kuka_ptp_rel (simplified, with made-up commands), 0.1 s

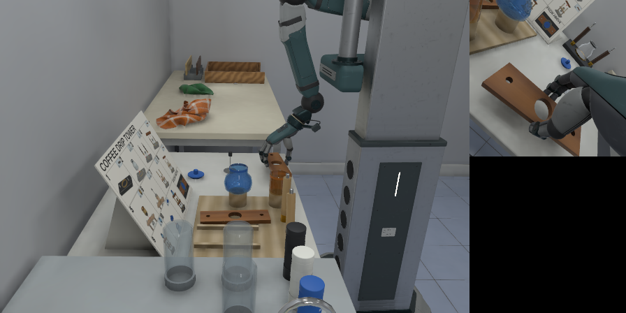R joints -93 68 133 -58 0, 24 349 57, 0 0 -100, -6 100 0, 53, tips 16 15 124, 24 82 125, 6 82 125. Torso joints 753. Base. Camera -1268 597 600, 93 -7 -37, -7 -100 2

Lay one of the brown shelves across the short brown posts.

PTP_REL {A1 2.15, A2 -2.84, A3 0.03, A4 2.82, A5 0.26}
GRIP(37.8)
